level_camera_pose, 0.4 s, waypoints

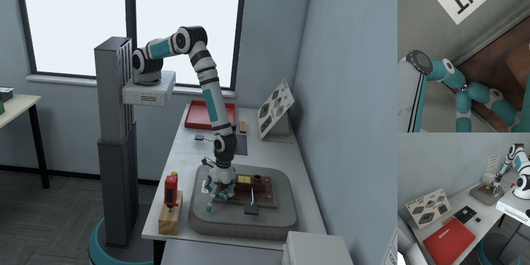R 132 862 1137, 0 100 0, 99 0 -15, 8, tips 0 -12 132, 108 -35 134, 7 10 132, -7 10 132, -107 -35 134. Base. Camera 948, 2 45 89, 100 -5 0
R533716534500600500599500485008t500500500i500500500m500500500r500500500l500500500 B500500500

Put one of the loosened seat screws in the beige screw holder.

R533713534500600500599500485007t500501499i498500501m499500500r500500499l501501501
